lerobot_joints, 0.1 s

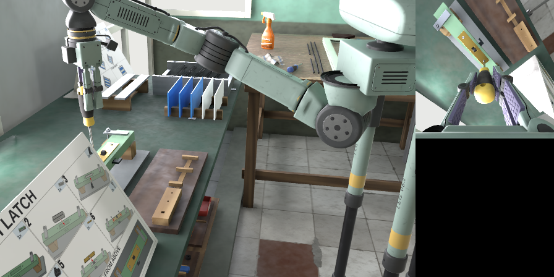R joints 33 110 -76 50 98 -113 -15, 843 -67 1070, 0 0 -100, -60 80 1, 32. Torso joints 618. Base. Camera 599 956 1419, -4 -91 -41, -100 4 1
{"j1.pos": 33.2, "j2.pos": 110.3, "j3.pos": -76.3, "j4.pos": 50.2, "j5.pos": 98.2, "j6.pos": -113.3, "j7.pos": -15.2, "grip.pos": 27, "t1.pos": 618.5, "forward.pos": 0.0, "left.pos": 0.0, "turn_left.pos": 0.0}

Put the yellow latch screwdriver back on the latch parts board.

{"j1.pos": 33.4, "j2.pos": 110.0, "j3.pos": -75.4, "j4.pos": 50.4, "j5.pos": 97.2, "j6.pos": -113.3, "j7.pos": -44.8, "grip.pos": 18, "t1.pos": 618.3, "forward.pos": 0.0, "left.pos": -0.1, "turn_left.pos": 0.0}
